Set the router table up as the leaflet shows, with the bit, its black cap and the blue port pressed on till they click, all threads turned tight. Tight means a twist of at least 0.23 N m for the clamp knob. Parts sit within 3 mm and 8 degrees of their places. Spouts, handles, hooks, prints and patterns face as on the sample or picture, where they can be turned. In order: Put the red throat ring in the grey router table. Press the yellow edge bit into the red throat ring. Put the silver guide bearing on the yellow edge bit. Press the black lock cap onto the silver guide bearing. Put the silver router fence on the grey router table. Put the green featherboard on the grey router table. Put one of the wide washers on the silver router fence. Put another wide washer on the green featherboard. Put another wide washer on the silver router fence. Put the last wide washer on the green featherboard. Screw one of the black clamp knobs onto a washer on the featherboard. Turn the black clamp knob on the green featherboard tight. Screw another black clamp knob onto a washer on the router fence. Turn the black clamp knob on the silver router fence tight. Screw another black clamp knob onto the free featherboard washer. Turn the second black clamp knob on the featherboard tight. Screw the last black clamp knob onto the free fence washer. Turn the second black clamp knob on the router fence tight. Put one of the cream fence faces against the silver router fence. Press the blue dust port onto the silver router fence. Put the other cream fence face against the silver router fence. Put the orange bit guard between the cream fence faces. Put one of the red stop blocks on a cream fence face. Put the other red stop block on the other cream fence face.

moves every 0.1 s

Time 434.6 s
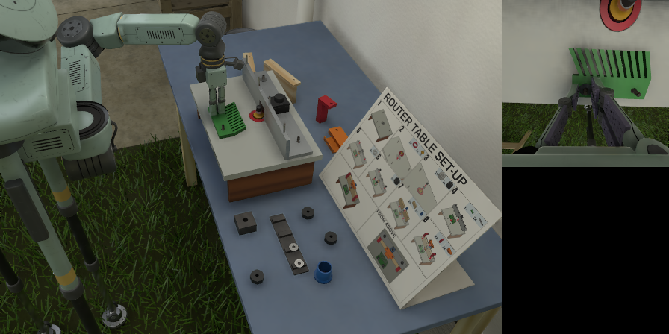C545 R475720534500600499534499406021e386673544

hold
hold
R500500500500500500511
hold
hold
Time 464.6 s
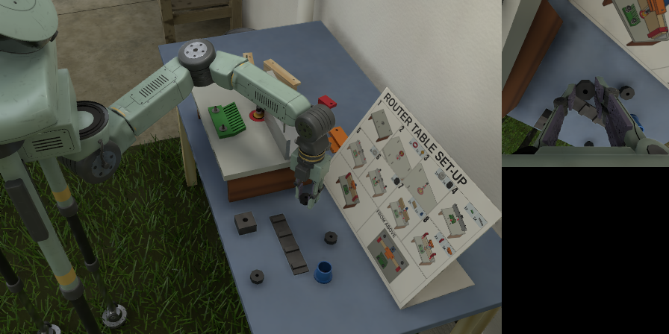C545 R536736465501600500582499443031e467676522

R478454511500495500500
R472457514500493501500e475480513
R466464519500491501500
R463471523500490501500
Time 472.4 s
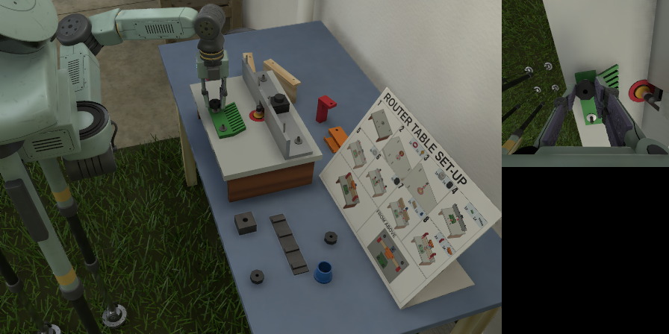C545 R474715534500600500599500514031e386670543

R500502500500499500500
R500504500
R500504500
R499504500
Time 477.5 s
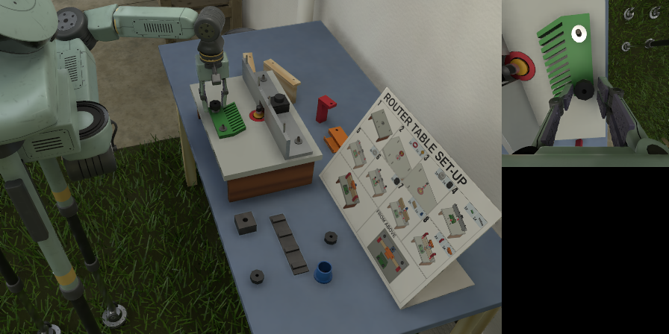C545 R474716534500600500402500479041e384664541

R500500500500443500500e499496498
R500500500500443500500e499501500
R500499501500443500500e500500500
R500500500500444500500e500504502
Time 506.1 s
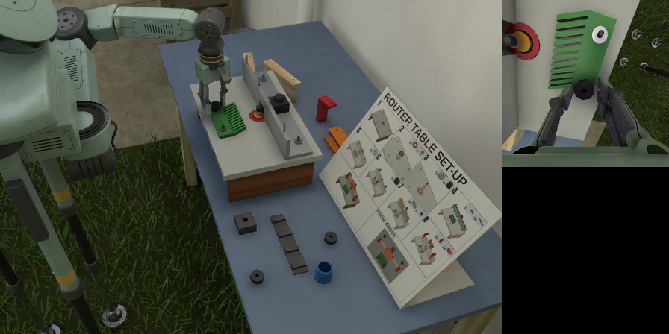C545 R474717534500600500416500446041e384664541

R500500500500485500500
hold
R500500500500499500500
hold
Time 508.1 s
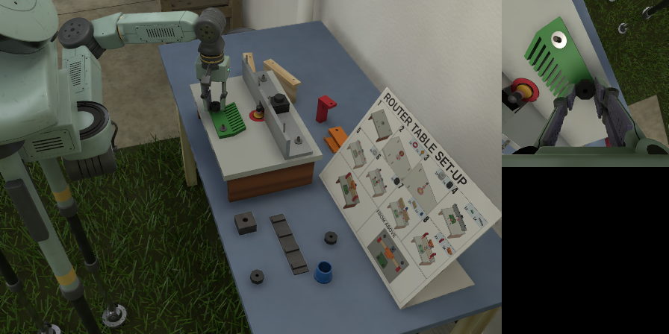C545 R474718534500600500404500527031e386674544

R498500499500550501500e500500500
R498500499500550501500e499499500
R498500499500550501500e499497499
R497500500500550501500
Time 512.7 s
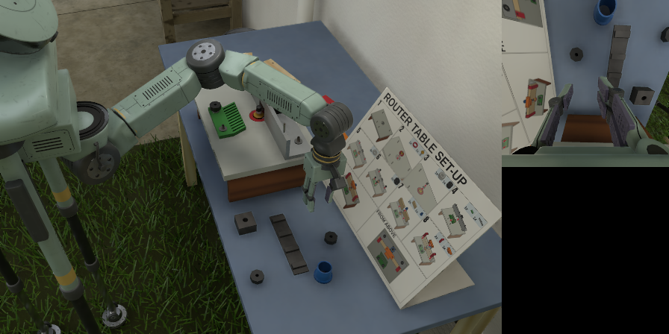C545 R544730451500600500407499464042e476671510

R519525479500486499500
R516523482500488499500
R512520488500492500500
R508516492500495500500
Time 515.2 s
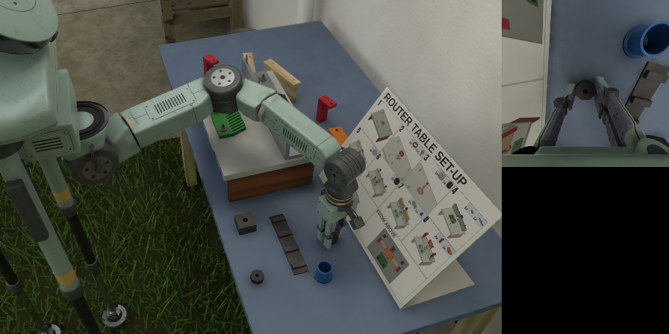C545 R552752443501600500415500448031e484681501

hold
hold
hold
hold
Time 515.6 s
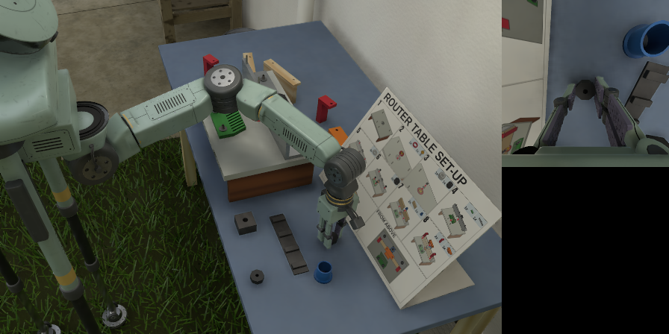C545 R552752443501600500415500448031e484681501

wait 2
R500494501
R499487502500499500500
R498479506500494500500
R496474511499490501500
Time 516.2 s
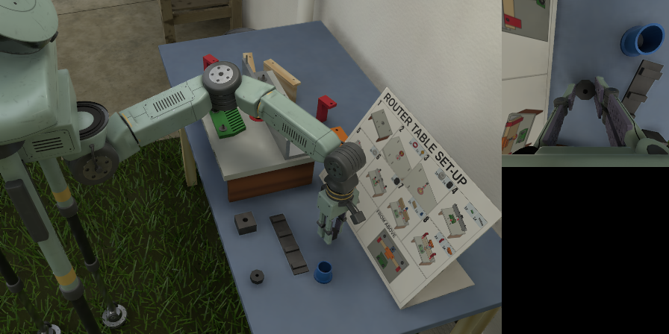C545 R552747444501600500416501445031e483679502

R493474517499486501500
R492476521500482500500
R491478523500480500500
R491479522500481501500
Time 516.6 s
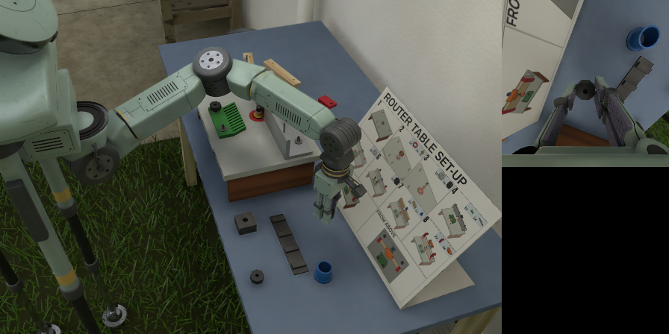C545 R549736452501600499433500426031e477672508

R491479522500481501500
R491479523500481500500
R492479523500480500500e486495515
R491480523500480501500e487499515
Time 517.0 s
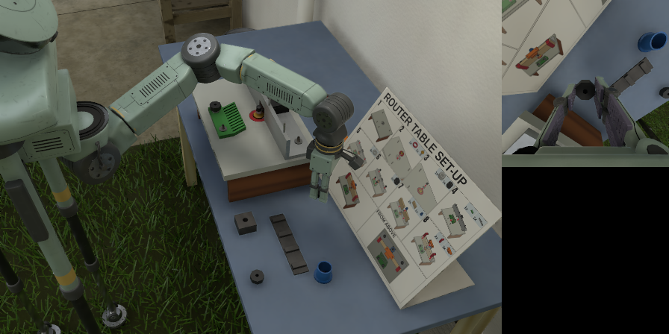C545 R545727462501600499457500410031e471667514

R491481523500481501500e487495512
R491479523500481500500e485489510
R492479522500481500500e487497511
R492479523500480501500e488500511
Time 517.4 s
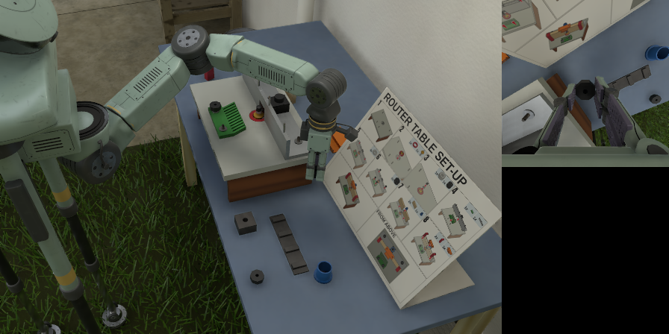C545 R542719470501600499480499402031e465665520

R491480523500480501500e487496510
R491479522500481500500
R491479523501481500500
R492480523500480500500
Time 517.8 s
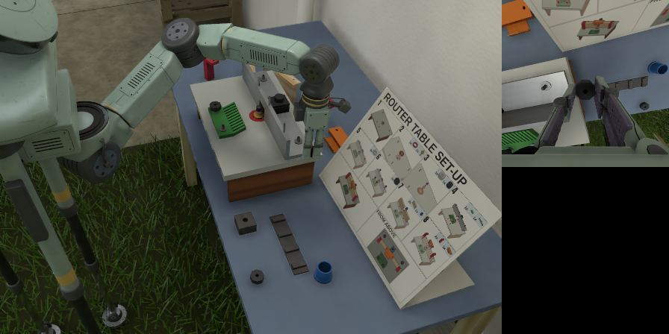C545 R537709481501600499513499401031e458662524

R492481522500481500500
R491482522500481501500e488495506
R491485522500481501500e491503508
R492488522500481500500e490502508
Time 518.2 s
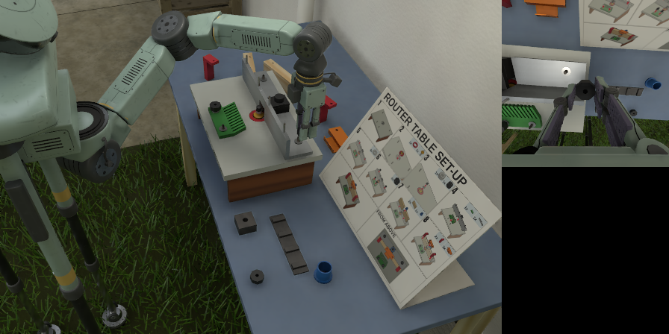C545 R534702490501600499537499407031e452659527

R492494520500483500500
R493500518500485500500
R495511514500489501500
R497520508500493501500
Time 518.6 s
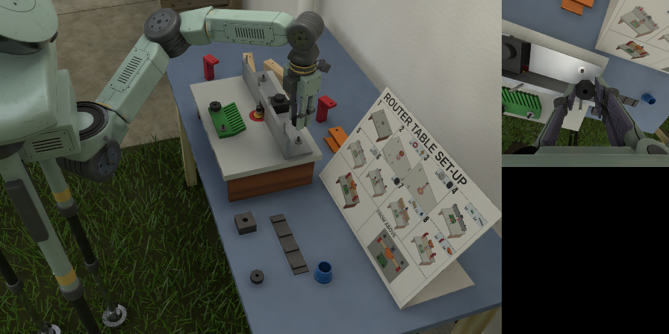C545 R531702499501600499560499420031e448659530

R499523503
R499519501501499500500
R500512500
R500507500
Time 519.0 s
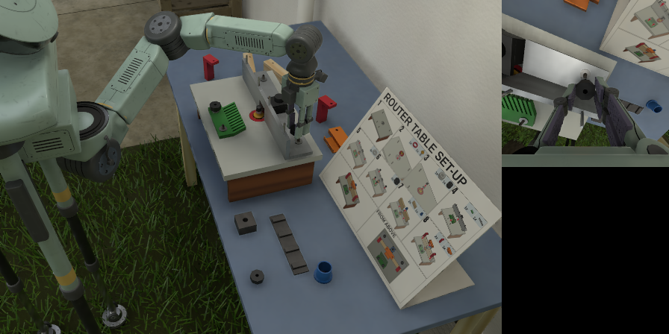C545 R531710499500600500562500422031e447662531

hold
R500501500
hold
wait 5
R503501503
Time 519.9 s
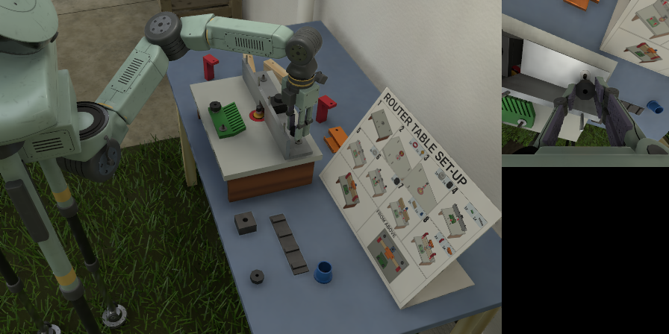C545 R531710499500600500562500422031e447663532

R506502505
R506503506499499500500
R505504504
R503504503
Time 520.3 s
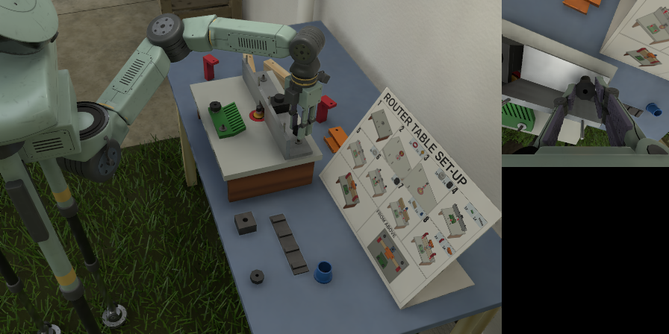C545 R533712501500600499563499422031e448664531

hold
hold
hold
R500501500
R500503499
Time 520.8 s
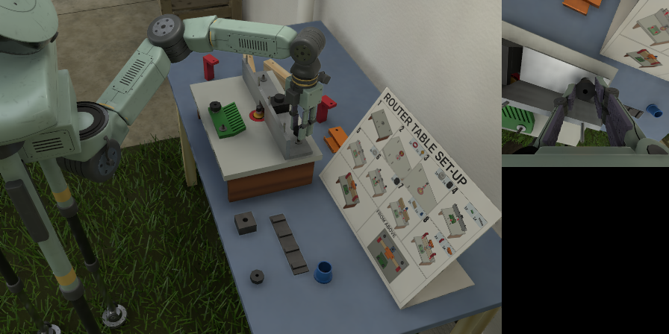C545 R533712502500600499563499422031e448664532

R499505499501501500500
R499506500
R500505500
R500505500
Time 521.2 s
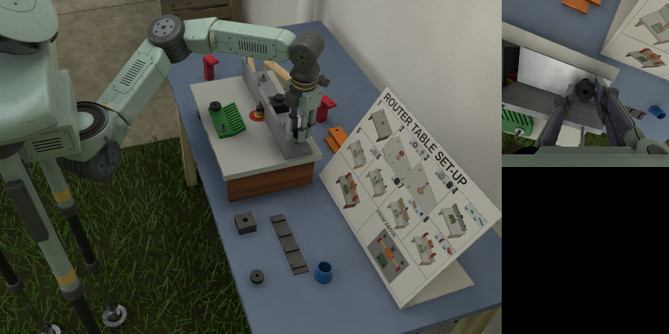C545 R533715502500600500562500422031e448665532

R500505500
R500506500
R500505500
R500500500
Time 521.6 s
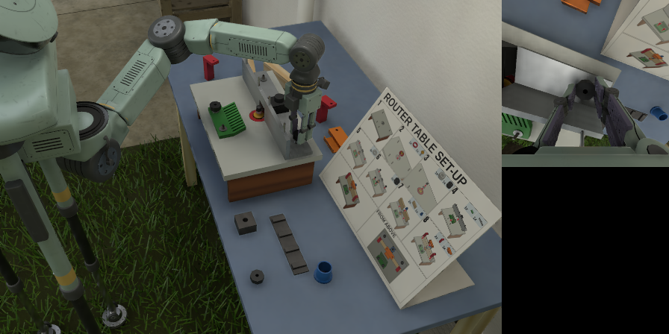C545 R533716502500600500562500422031e449665532

hold
hold
hold
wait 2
R500500499500507500505
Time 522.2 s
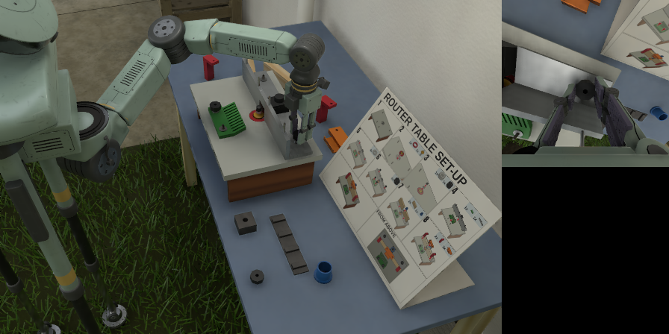C545 R533716502500600500562500422031e448665532

R500501499500517500500
R500501499500533500500
R500501500500546500500
R500501500500552500500
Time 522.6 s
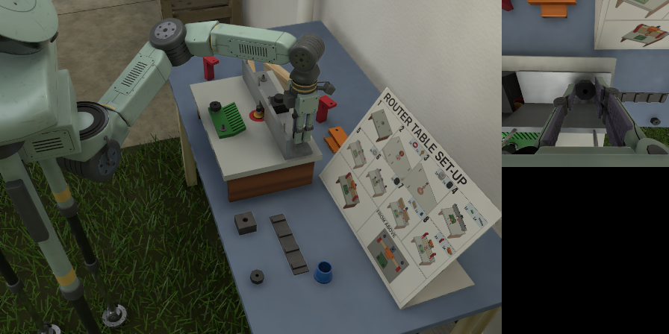C545 R533716502500600500522500403031e449668533

R500501500500552500500
R500501500500553500500
R500501500500553500500
R500501500500553500500
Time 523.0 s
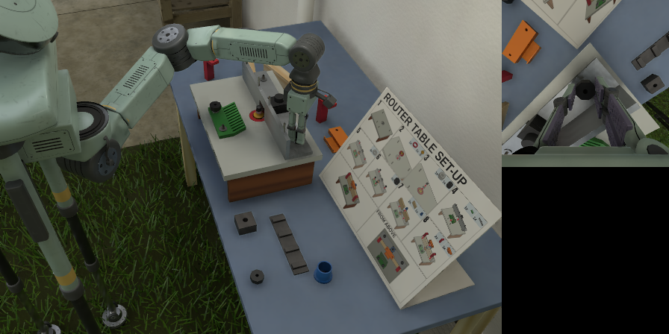C545 R533716501500600500457500410031e450673534

R500501500500553500500
R500501500500553500500e501502500
R500501500500553500500e500497499
R500501500500552500500
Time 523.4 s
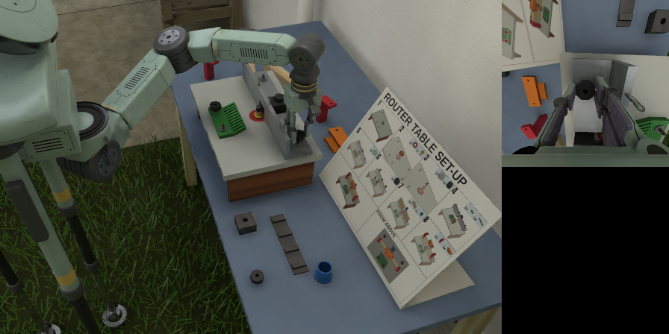C545 R533716501500600500403500477031e451674534

R500501500500552500500
R500501500500552500500e500499500
R501501500500553500500e499494499
R501501500500552500500
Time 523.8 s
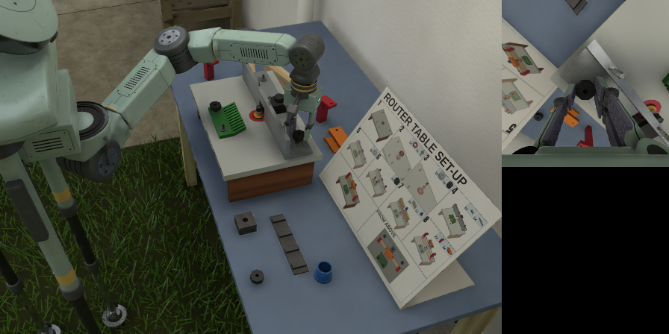C545 R533716501500600499414500551031e451674534

R501501500500553500500
R501501500500554499500e500500500
R501501500500554499500e498493499
R501501500500553500500
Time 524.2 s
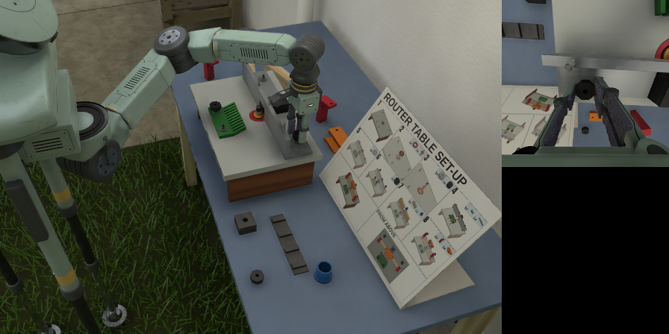C545 R533716502500600500474500597031e451674534

R501501500500550500500
R501501499500536499500
R501501499500521499510
R501501500500510500500
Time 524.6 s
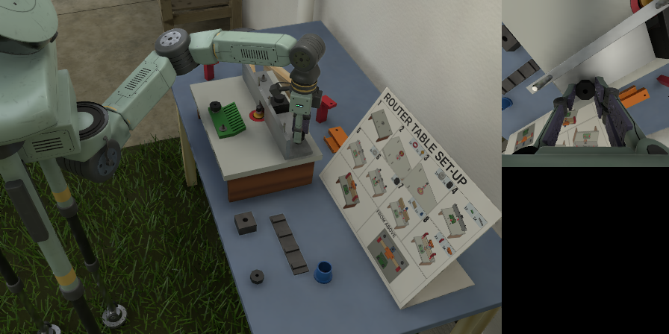C545 R533716501500600500528500596033e451676534

R500501500500504500500
hold
R499500500500496500500
R500500500500476500500
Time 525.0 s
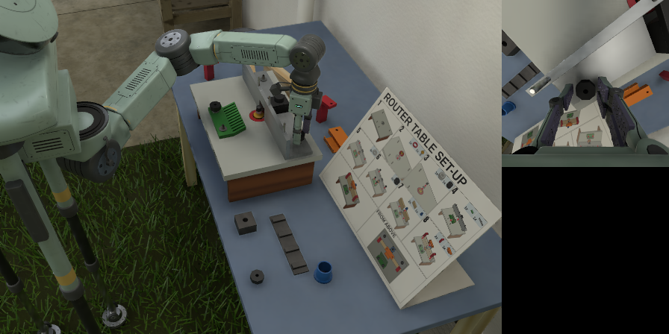C545 R533716501500600500531500595041e452676534

R500500500500456500500
R500499501500445500500
R500499500500443500500
R500500500500444500500
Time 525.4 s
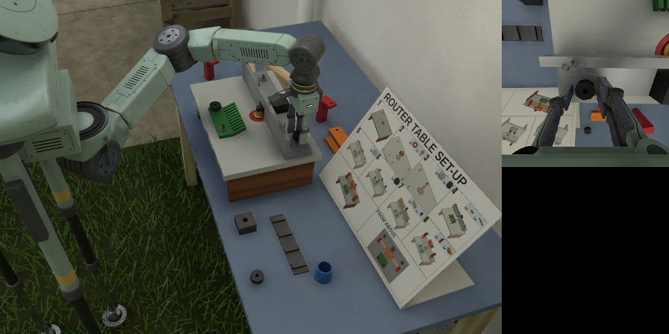C545 R533716502500600500469500595041e450673534

R500500500500443500500
R500500500500443500500
R500500500500443500500
R500500500500445499500
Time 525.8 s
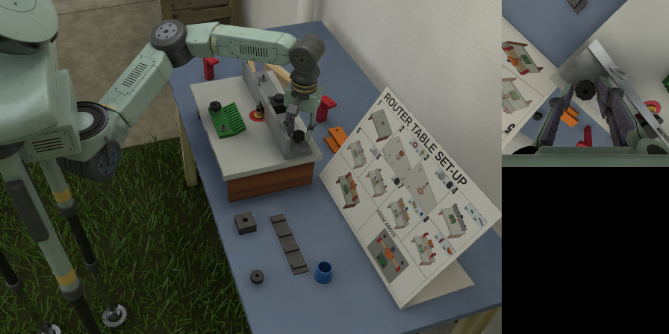C545 R533716502500600500409500541041e449668533

R500499500500444500500
R500499500500443500500e497492498
R500500500500444500500e498498500
R500500500500443500500
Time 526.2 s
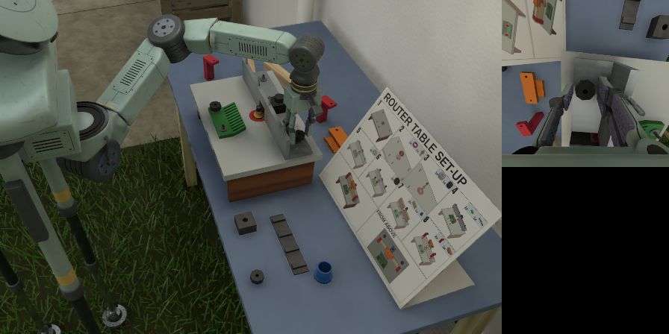C545 R533716501500600500413500452041e448665532

R500500500500443500500e500501500
R500499500500444500500
R500500500500445500500e501503501
R500500500500443500500e501504502
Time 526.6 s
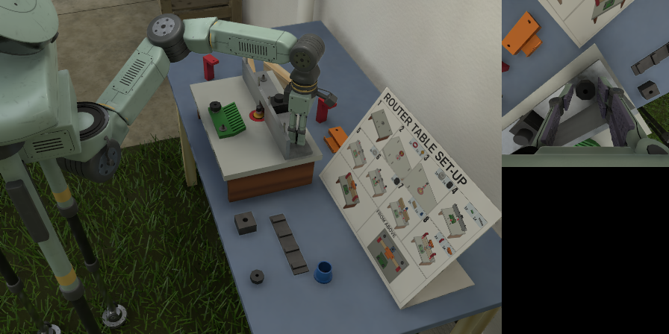C545 R533716502500600500477500403041e448664532

R500501500500443500500
R500500501500442500500e500498499
R500499500500443500500e500501500
R500500500500443500500
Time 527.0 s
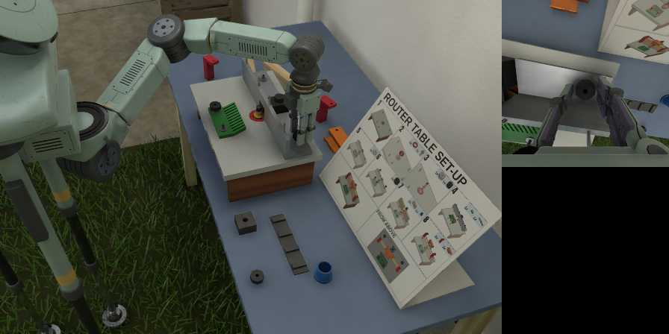C545 R533716502500600500548500412041e448665532

R501500500500444500500e501501500
R500499500500444500500e501503501
R500500500500444500500e500499500
R500500500500444500500e500500500
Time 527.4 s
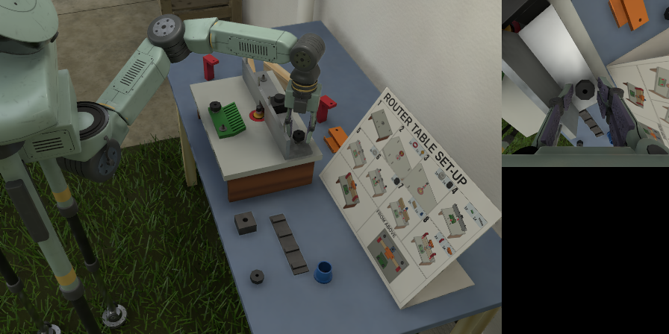C545 R533716502500600500597500476041e448664532

R500500500500447500500
R500501500500462500500e499497499
R500500500500477500500
R499500500500490500500
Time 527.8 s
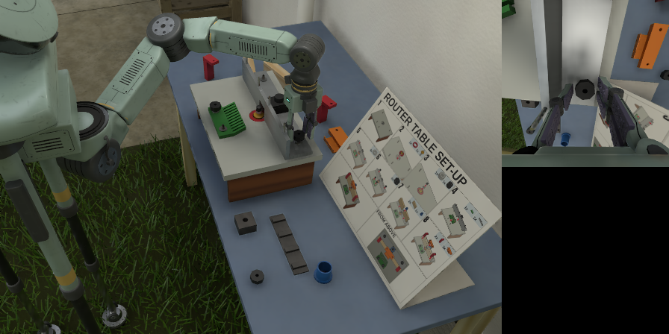C545 R533716501500600500590500543041e448663531

hold
hold
hold
R500500500500500500486
hold
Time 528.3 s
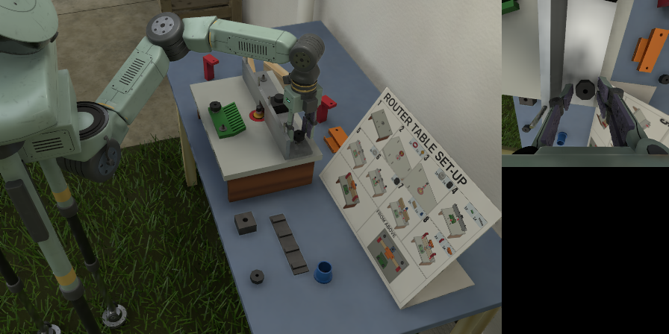C545 R533716502500600500589500545039e448663531

hold
hold
hold
hold
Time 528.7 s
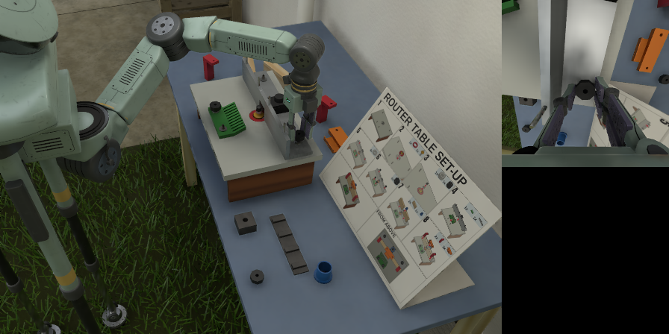C545 R533716502500600500589500545032e448663531

R500500500500512500494
R500500500500534500500
R500500500500551500500
R500500500500556500500
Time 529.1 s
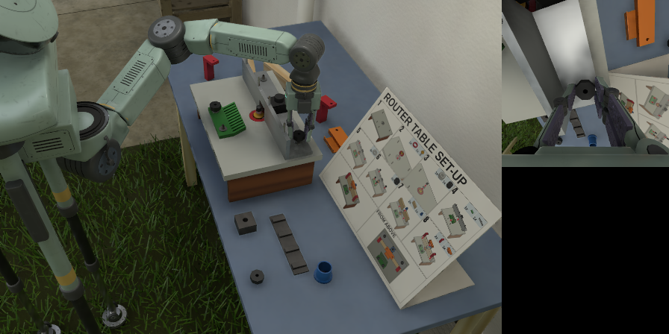C545 R533716502500600500600500493031e448666532

R500500500500556500500
R500500500500556500500
R500500500500557500500
R500500500500556500500
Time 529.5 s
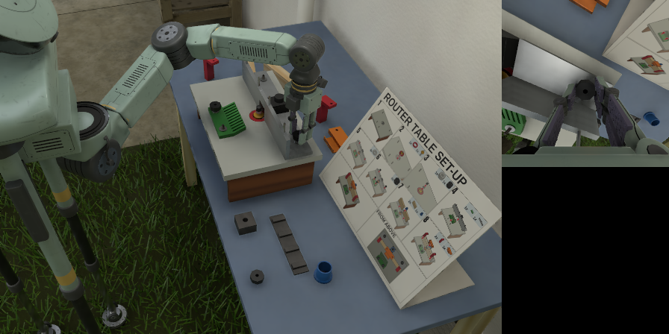C545 R533716502500600500562500422031e450671534

R500500500500556500500
R500500500500556500500
R500500500501556500500
R500500500501556500500e500500500
